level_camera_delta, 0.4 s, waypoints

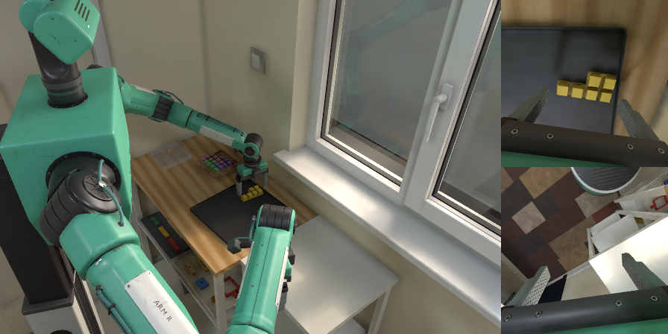R 53 835 638, 0 100 0, -25 0 97, 110. L 5 1080 1297, 0 100 1, 86 0 51, 104. Base. Camera 1129, 0 60 80, 100 0 0

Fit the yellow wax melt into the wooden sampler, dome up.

R500500500 L500518499500499500500 B500500500
